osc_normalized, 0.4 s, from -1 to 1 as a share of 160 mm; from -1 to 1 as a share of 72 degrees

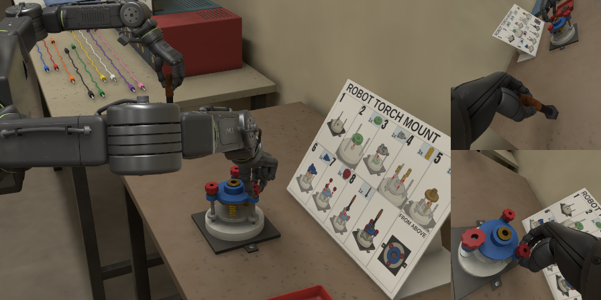R 553 -103 117, 0 0 -100, 72 69 0, 18, tips 8 26 103, 21 57 106, 4 56 105, -8 36 47, -18 35 43. L 464 361 189, 0 0 -100, -76 65 0, 15, tips 13 -24 104, 19 -52 106, 4 -50 106, -10 -45 102, -23 -46 92. Base. Camera 260 -1041 715, 22 86 -46, 97 -25 -2

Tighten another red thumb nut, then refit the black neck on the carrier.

[-0.006, 0.011, 0.001, 0.003, -0.002, -0.226, 0.92, 0.007, 0.004, -0.004, -0.001, -0.007, -0.002, 0.000, -0.006, -0.003, 0.000, 0.000, 0.000, 0.000, 0.000, 0.000, 0.000, 0.000, 0.000, 0.000, 0.000, 0.000, 1.00, 0.006, -0.001, 0.004, 0.000, 0.000, 0.000, 0.001, 0.007, -0.001, 0.000, 0.000, 0.000, 0.000, 0.000, 0.000, 0.000, 0.000, 0.000]
